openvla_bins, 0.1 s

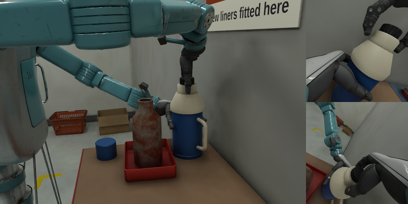R 105 -49 744, 4 96 27, 8 -27 96, 70, tips 15 4 124, 22 89 125, 4 89 125. L 112 68 779, 35 55 -76, -93 13 -34, 94, tips 15 11 123, 21 -101 126, 4 -95 126. Base. Camera 379, -4 -96 -27

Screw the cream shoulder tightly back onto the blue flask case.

128 128 128 128 127 128 185 128 128 128 128 128 128 128 128 128 128 128 128 128 128 128 210 128 128 128 128 128 128 128 128 128 128 128 128
